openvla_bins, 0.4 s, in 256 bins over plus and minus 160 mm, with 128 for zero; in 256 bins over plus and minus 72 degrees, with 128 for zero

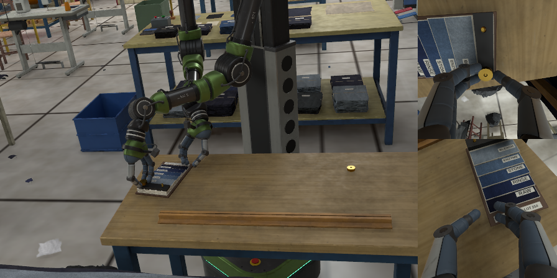R -64 78 1651, -28 95 -13, -82 -17 55, 24, tips 0 -21 145, 12 20 147, -12 20 146. L -215 137 1536, 13 88 45, -48 45 -75, 20, tips 0 19 144, 12 -18 145, -12 -19 146. Base. Camera 1670, -12 -89 -44

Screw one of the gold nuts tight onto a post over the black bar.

128 128 128 128 128 128 54 128 128 128 128 128 128 128 128 128 128 128 128 128 128 128 49 128 128 128 128 126 128 128 127 128 128 128 128
